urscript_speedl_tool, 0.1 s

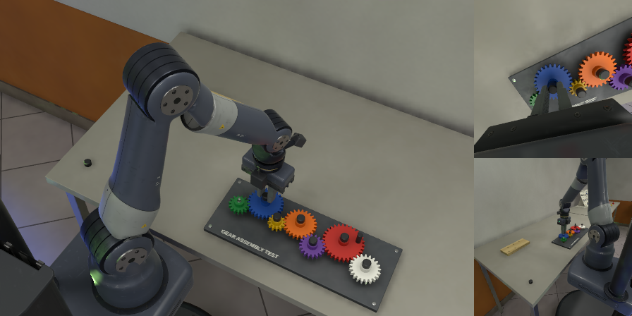R 68 1104 773, 0 100 1, 80 0 -60, 18. Base. Camera 1177, 0 78 62, 100 0 0

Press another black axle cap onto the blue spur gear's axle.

speedl(in_tool([0.000, 0.000, 0.013, 0.00, 0.00, 0.00]), a=5)
rq_move(255)
set_base([0.000, 0.000, 0.00])
